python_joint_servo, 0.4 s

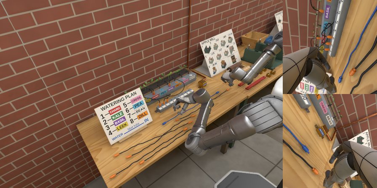R joints 77 66 -116 123 20 -79 95, 583 -347 92, 1 -49 -87, 100 -3 3, 12, tips 16 31 122, 18 71 123, 7 47 80, -11 44 72. L joints 30 21 -50 103 -19 -106 29, 610 202 86, 5 69 -72, -100 7 -1, 12, tips 16 -31 122, 18 -71 124, 7 -47 81, -11 -43 71. Torso joints 761. Base. Camera -110 857 1003, 70 -38 -60, -55 -83 -12
right.servo_j([1.338, 1.144, -2.031, 2.154, 0.357, -1.371, 1.653])
right.gripper.move(0.012)
right.move_thumb(0.016, 0.031, 0.122)
right.move_index(0.018, 0.071, 0.123)
right.move_middle(0.007, 0.047, 0.080)
right.move_ring(-0.011, 0.044, 0.072)
left.servo_j([0.532, 0.373, -0.880, 1.794, -0.333, -1.844, 0.499])
left.gripper.move(0.012)
left.move_thumb(0.016, -0.031, 0.122)
left.move_index(0.018, -0.071, 0.124)
left.move_middle(0.007, -0.047, 0.081)
left.move_ring(-0.011, -0.043, 0.071)
torso.move(0.761)
base.move(0.000, 0.000, 0.000)

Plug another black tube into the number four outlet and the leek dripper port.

right.servo_j([1.336, 1.060, -2.109, 2.059, 0.344, -1.456, 1.560])
right.gripper.move(0.011)
right.move_thumb(0.016, 0.030, 0.122)
right.move_index(0.019, 0.071, 0.123)
right.move_middle(0.006, 0.047, 0.079)
left.servo_j([0.491, 0.366, -0.874, 1.807, -0.347, -1.879, 0.543])
left.gripper.move(0.013)
left.move_thumb(0.017, -0.030, 0.123)
left.move_index(0.018, -0.070, 0.124)
